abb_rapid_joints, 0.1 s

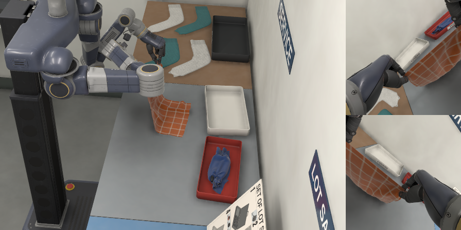R joints -6 93 -99 115 47 -103 113, 360 70 1013, 18 -1 -98, 98 10 18, 0, tips 14 39 125, 19 50 125, 6 45 63, -10 43 56, -22 42 51. L joints 91 24 -60 137 45 -97 -8, 369 281 1014, 17 0 -98, -97 18 -17, 0, tips 15 -38 125, 17 -50 125, 6 -45 62, -10 -43 56, -22 -42 51. Torso joints 605. Base. Camera 508 -1518 2175, -3 78 -63, 100 7 4
T_ROB_R: MoveAbsJ [-5.7,93.3,-98.5,115.0,47.1,-102.5,113.1], vmax, fine, tool0;
T_ROB_R: g_MoveTo 0.0;
T_ROB_R: Set_thumb [13.6,39.3,124.9];
T_ROB_R: Set_index [18.5,50.0,125.3];
T_ROB_R: Set_middle [6.3,44.7,63.1];
T_ROB_R: Set_ring [-10.1,42.6,55.8];
T_ROB_R: Set_little [-21.7,41.7,50.6];
T_ROB_L: MoveAbsJ [91.3,24.4,-60.5,137.2,44.9,-97.2,-8.4], vmax, fine, tool0;
T_ROB_L: g_MoveTo 0.0;
T_ROB_L: Set_thumb [14.5,-38.4,125.0];
T_ROB_L: Set_index [16.8,-50.2,125.2];
T_ROB_L: Set_middle [6.5,-45.2,62.4];
T_ROB_L: Set_ring [-10.4,-43.2,55.7];
T_ROB_L: Set_little [-21.9,-41.8,51.0];
Set_torso [604.6];
Set_base [0.0,0.0,0.0];

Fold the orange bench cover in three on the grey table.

T_ROB_R: MoveAbsJ [-2.3,94.0,-98.9,112.1,46.1,-99.7,110.4], vmax, fine, tool0;
T_ROB_R: Set_thumb [15.8,52.9,120.5];
T_ROB_R: Set_index [18.9,39.2,121.3];
T_ROB_R: Set_middle [6.4,44.7,63.0];
T_ROB_R: Set_ring [-10.3,42.8,55.5];
T_ROB_R: Set_little [-21.0,40.9,51.3];
T_ROB_L: MoveAbsJ [81.5,30.8,-59.1,130.4,44.6,-91.2,-4.3], vmax, fine, tool0;
T_ROB_L: Set_thumb [16.3,-51.4,120.8];
T_ROB_L: Set_index [18.8,-39.6,121.6];
T_ROB_L: Set_middle [6.5,-44.4,63.0];
T_ROB_L: Set_ring [-10.6,-43.6,55.4];
T_ROB_L: Set_little [-21.2,-40.9,51.4];
Set_torso [605.5];
